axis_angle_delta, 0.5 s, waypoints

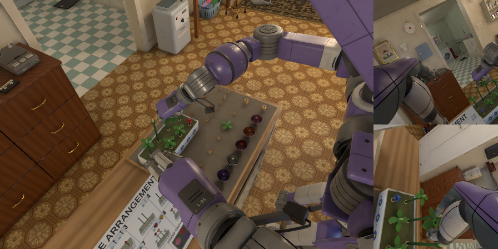R 579 59 241, 30 -26 -92, 65 76 0, 14, tips 15 26 124, 15 67 125, 6 43 71, -10 40 63. L 343 350 502, 40 -26 -88, -83 29 -47, 96, tips 15 12 123, 21 -106 124, 4 -106 125, -13 -107 122. Base. Camera 223 503 909, 33 -52 -78, -88 -46 -7

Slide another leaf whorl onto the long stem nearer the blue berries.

right position: 6.7 1.4 -0.1; rotation: -0.01 -0.04 -1.00 9.2; gripper: 1.0; thumb: 0.0 0.2 0.0; index: 0.0 -0.3 -0.1; middle: 0.0 0.0 0.0; ring: 0.0 0.0 0.0
left position: 0.0 0.0 -0.1; rotation: 0.14 0.46 0.88 0.4
base: -0.1 0.0 0.0
